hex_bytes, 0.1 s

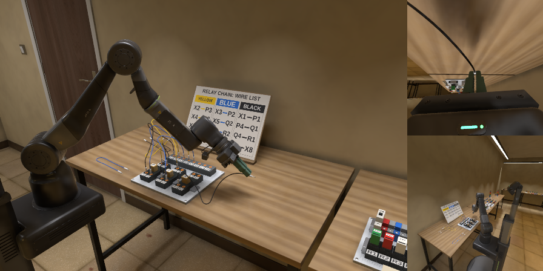R 130 576 987, 66 72 -22, 33 -1 95, 5. Base. Camera 677, -2 39 92, 100 5 0

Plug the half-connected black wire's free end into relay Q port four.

80480D7B381685A817FED800800800
